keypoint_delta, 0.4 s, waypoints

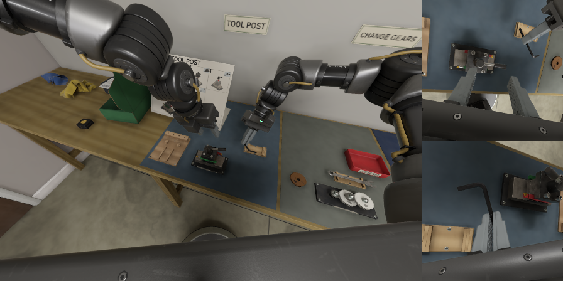R 141 459 360, -39 83 -39, -90 -43 -2, 4. L -9 343 307, 33 93 19, 90 -25 -36, 50. Base. Head -4 51. Camera 559, 0 78 62, 100 0 0

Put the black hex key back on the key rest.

R506512482541526560556537537 L479527498469519463518488529 B500500500 E500500
